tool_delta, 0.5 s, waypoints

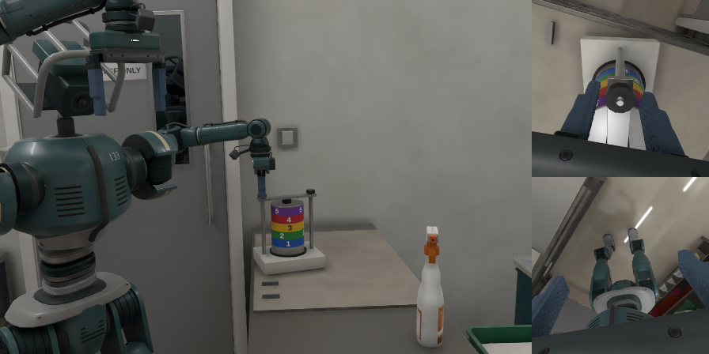R -230 29 866, 0 100 0, -64 0 -77, 110. L -24 343 1576, 0 100 0, -6 0 100, 40. Base. Camera 601, -1 18 98, 100 3 0

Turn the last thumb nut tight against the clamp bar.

R500500500 L500500482500500501500 B500500500
